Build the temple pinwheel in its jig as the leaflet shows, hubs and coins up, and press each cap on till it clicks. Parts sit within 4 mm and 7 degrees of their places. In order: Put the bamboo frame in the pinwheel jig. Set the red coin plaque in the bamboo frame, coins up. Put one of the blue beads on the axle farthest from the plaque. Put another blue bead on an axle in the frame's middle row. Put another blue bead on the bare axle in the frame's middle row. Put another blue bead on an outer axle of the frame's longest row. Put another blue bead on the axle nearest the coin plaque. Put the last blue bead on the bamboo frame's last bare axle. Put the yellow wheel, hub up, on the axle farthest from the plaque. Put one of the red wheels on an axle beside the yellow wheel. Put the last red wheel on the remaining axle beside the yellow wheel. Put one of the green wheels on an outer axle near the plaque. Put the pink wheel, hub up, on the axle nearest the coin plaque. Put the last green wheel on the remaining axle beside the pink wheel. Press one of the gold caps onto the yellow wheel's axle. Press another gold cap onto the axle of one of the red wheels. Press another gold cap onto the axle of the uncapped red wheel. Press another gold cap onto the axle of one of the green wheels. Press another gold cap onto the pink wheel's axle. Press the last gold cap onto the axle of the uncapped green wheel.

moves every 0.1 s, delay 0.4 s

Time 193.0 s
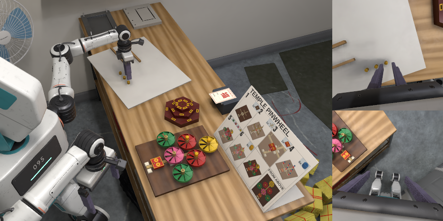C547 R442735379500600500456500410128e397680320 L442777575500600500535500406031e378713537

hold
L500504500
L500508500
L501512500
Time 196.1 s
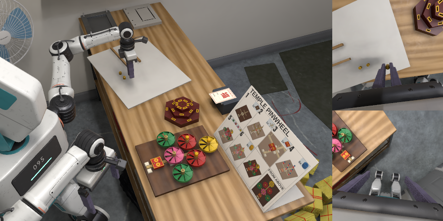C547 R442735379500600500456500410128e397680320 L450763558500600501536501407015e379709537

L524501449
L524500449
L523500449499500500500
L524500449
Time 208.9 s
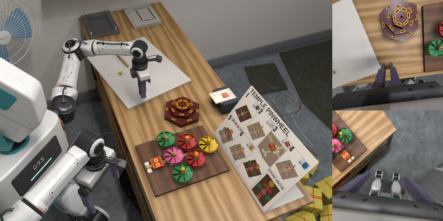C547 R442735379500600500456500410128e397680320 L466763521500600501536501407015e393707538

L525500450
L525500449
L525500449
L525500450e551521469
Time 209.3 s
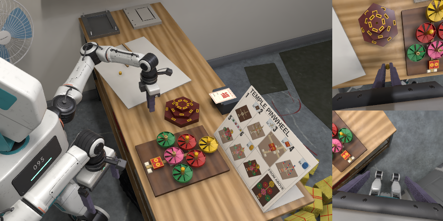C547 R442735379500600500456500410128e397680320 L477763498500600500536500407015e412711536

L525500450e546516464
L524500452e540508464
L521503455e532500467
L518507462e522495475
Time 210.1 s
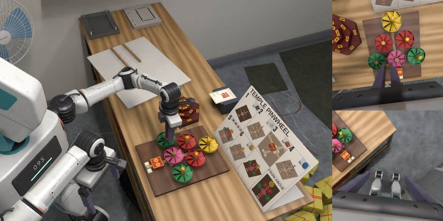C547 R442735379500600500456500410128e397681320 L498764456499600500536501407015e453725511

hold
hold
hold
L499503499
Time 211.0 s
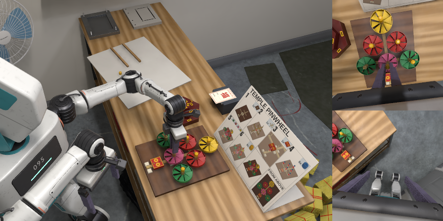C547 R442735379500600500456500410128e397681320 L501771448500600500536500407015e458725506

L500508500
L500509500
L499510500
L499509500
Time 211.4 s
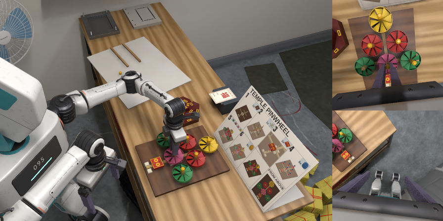C547 R442735379500600500456500410128e397681320 L501774448500600500536500407015e457726506

L499506500
L499503500
L499499500
L499496500
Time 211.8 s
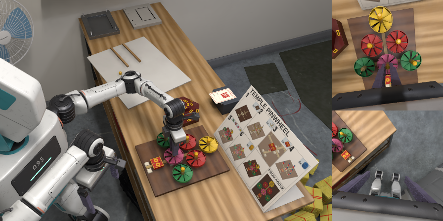C547 R442735379500600500456500410128e397680320 L501775448501600499536499407015e457726506

hold
L500497499
hold
hold
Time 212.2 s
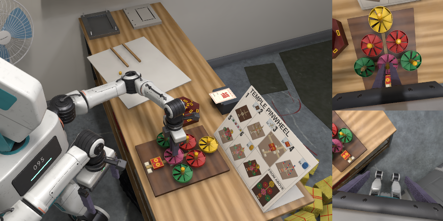C547 R442735379500600500456500410128e397681320 L501775448500600500535500407015e457726506

hold
L499500500
L499502500500500500513
hold
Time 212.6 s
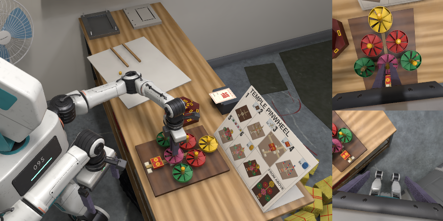C547 R442735379500600500456500410128e397681320 L501774448500600500536500407015e457726506

L500501500
hold
hold
hold
hold
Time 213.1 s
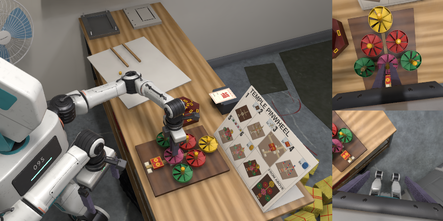C547 R442735379500600500456500410128e397681320 L501774448500600500536500407015e457726506

hold
L500492500
L499483501500500500503
L495475509
L491474519
L484482533
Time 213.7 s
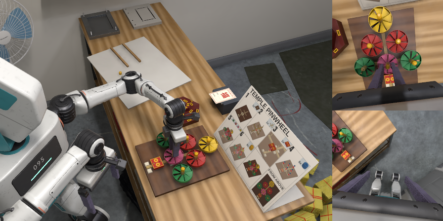C547 R442735379500600500456500410128e397681320 L501774448500600500536500407028e457726506

L479494543
L476500548
L475501549
L475501549
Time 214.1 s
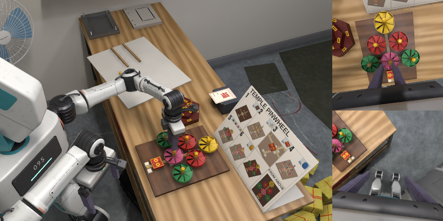C547 R442735379500600500456500410128e397681320 L499765452500600500535500406031e456724508

L475501549
L476501549
L476501549
L475501549e451493516
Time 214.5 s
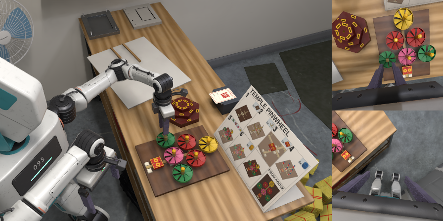C547 R442735379500600500456500410128e397681320 L489763472501600500535499407031e440721524

L475501549e455497511
L475501549e456493507
L475501549e455488504
L476500549e458488501
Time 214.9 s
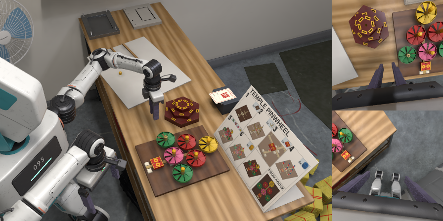C547 R442735379500600500456500410128e397681320 L479764494500600500535500406031e419716535

L476500549
L476501549
L475501549
L475501549
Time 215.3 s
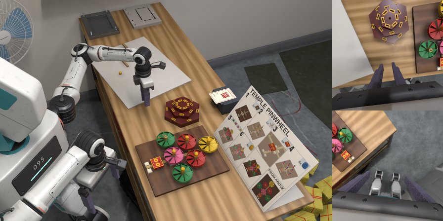C547 R442735379500600500456500410128e397680320 L468764516500600499535499406031e398713539

L476501549
L476501549
L476501549e489503498
L476501549
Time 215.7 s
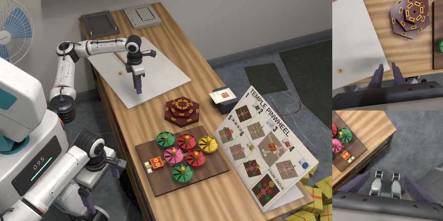C547 R442735379500600500456500410128e397680320 L457764537500600499535499406031e384711538

L475501549
L475503549
L476505548
L479510543
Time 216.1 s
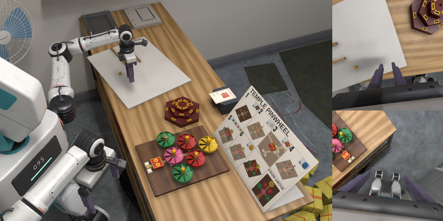C547 R442735379500600500456500410128e397680320 L447765559500600499535499406031e376711537

L482515538
L486523532
L489530525
L494528515
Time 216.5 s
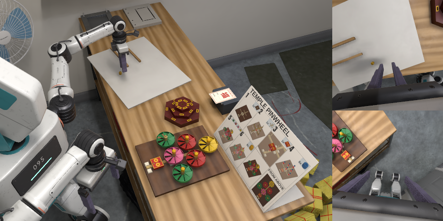C547 R442735379500600500456500410128e397680320 L436766580500600499536499407031e376711537

L499520506
L501510501
hold
hold
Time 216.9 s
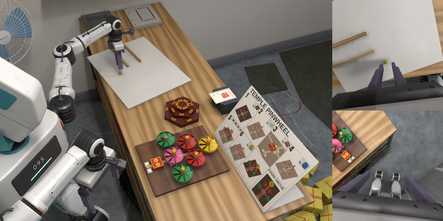C547 R442735379500600500456500410128e397680320 L429776594500600499536499407031e381715538

L500500500
L500501500
L500504500
L501507500
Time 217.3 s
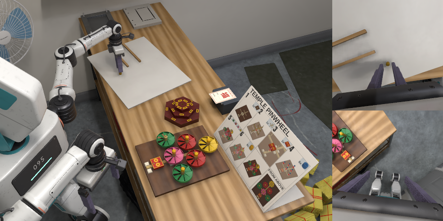C547 R442735379500600500456500410128e397680320 L429781596500600500535500406031e381717538

L501512500
L500515500
L500513500
L500509500
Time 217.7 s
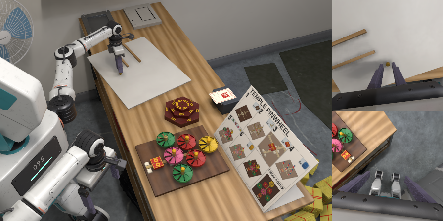C547 R442735379500600500456500410128e397680320 L428782596500600500535500407031e381717538

L500505500
hold
hold
L500499500500500500469
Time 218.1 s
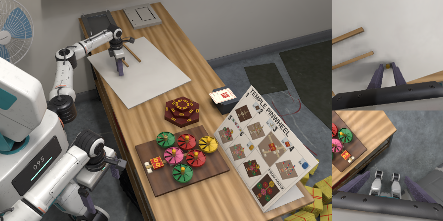C547 R442735379500600500456500410128e397680320 L429788596500600500535500407031e381720538

L500500500
hold
hold
hold
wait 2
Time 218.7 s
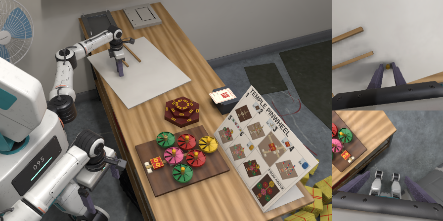C547 R442735379500600500456500410128e397680320 L429789596500600500535500407031e381720538

hold
L500491500
L500480500
L501465498
L503455494
L509455482
L515462469
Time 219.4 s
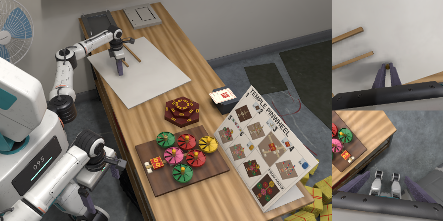C547 R442735379500600500456500410128e397680320 L429787596500600500535500406015e381720538

L521475459
L524489453
L526497450
L527499449
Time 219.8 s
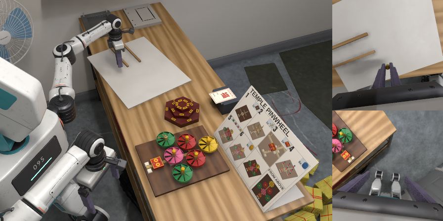C547 R442735379500600500456500410128e397680320 L431770592500600501536501407015e380713538

L527500448
L527501448
L527501449
L527501448
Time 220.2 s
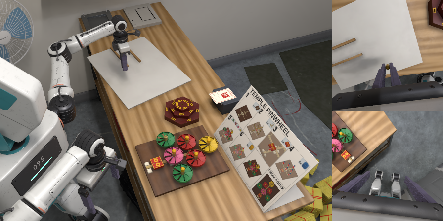C547 R442735379500600500456500410128e397680320 L440763573500600501536501407015e376710537

L527500448e519493502
L526500449e523489501
L526501450
L526501450
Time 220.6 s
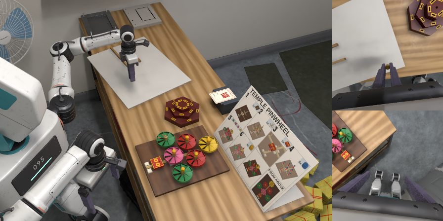C547 R442735379500600500456500410128e397680320 L452763551500600501536501407015e379710537

L526500449
L526500449
L526500450
L527500450
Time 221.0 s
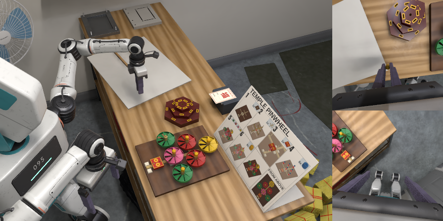C547 R442735379500600500456500410128e397680320 L463763529500600501536501407015e390707538

L527500450
L526500450
L525501453
L523503456
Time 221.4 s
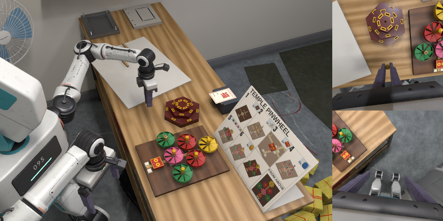C547 R442735379500600500456500410128e397680320 L474763506500600501536501407015e408709537

L519507463e536516479
L515511471e525509483
L510514482e512504491
L505516490
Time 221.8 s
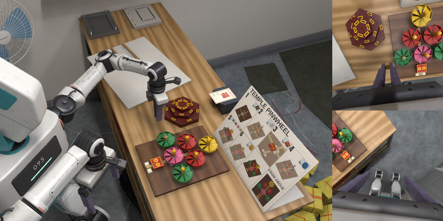C547 R442735379500600500456500410128e397680320 L485763485500600500536500407015e430718530

L502511496
hold
hold
hold
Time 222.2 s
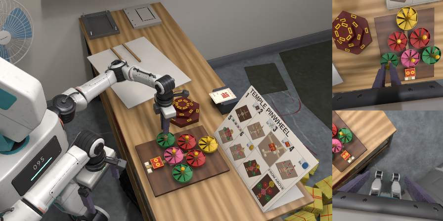C547 R442735379500600500456500410128e397680320 L492768472500600500536501407015e442724522

L500502500
L500505500
L500507500
L500508500
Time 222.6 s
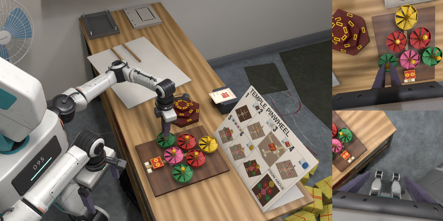C547 R442735379500600500456500410128e397680320 L493771471500600500536500407015e442724522

L500509500
L500509500
L500508500
L500509500
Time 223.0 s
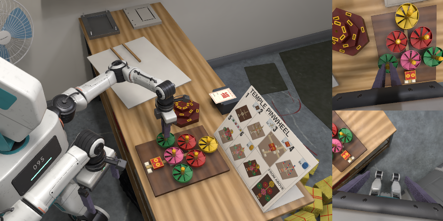C547 R442735379500600500456500410128e397680320 L493773471500600500536500407015e442724522

hold
hold
L500506500
L500502500
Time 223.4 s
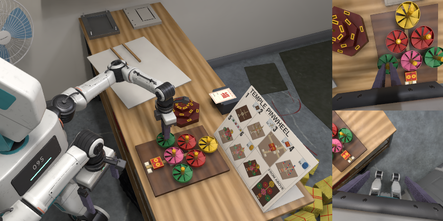C547 R442735379500600500456500410128e397680320 L493775471501600500536500407015e441724523

L500499500
L500496500
L500495500
hold
hold
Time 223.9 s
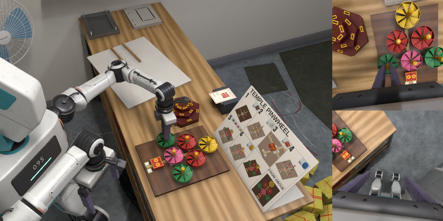C547 R442735379500600500456500410128e397680320 L493775471500600500535500406015e441724523

hold
L499501500
L499502500500500500513
hold
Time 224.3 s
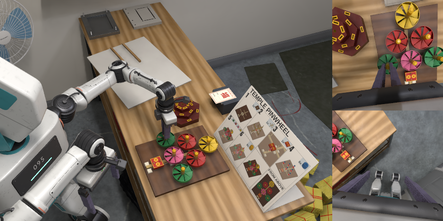C547 R442735379500600500456500410128e397680320 L493774470500600500535500407015e442725522

L500501500
hold
hold
hold
hold
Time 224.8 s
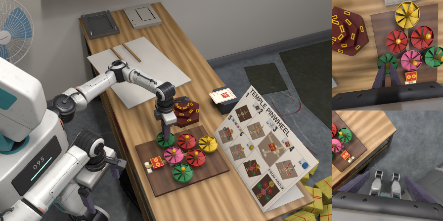C547 R442735379500600500456500410128e397680320 L493774471500600500536500407015e442724523

hold
L500494500
L500486500500500500536
L500475500
L499467500500500500540
L498468499500500500540
L495474498500500500540e506493496
